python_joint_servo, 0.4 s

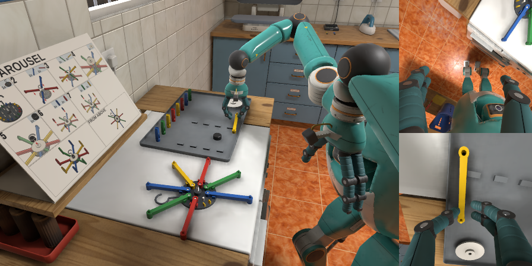R joints 92 130 -76 131 -76 74 -136, 307 -459 35, -2 -5 -100, 94 -35 0, 19, tips 0 -19 146, 12 18 146, -12 18 147. L joints 117 64 -43 124 -59 112 6, 346 136 206, 0 0 -100, 0 -100 0, 126, tips 0 75 145, 12 -74 147, -12 -74 147. Torso joints 382. Base. Camera 707 483 589, -22 -82 -54, -97 26 -1
right.servo_j([1.599, 2.275, -1.328, 2.286, -1.328, 1.286, -2.378])
right.gripper.move(0.019)
right.move_thumb(0.000, -0.019, 0.146)
right.move_index(0.012, 0.018, 0.146)
right.move_middle(-0.012, 0.018, 0.147)
left.servo_j([2.050, 1.113, -0.745, 2.162, -1.021, 1.960, 0.108])
left.gripper.move(0.126)
left.move_thumb(0.000, 0.075, 0.145)
left.move_index(0.012, -0.074, 0.147)
left.move_middle(-0.012, -0.074, 0.147)
torso.move(0.382)
base.move(0.000, 0.000, 0.000)

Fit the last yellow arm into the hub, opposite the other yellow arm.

right.servo_j([1.590, 2.281, -1.334, 2.296, -1.335, 1.272, -2.376])
right.move_index(0.012, 0.018, 0.147)
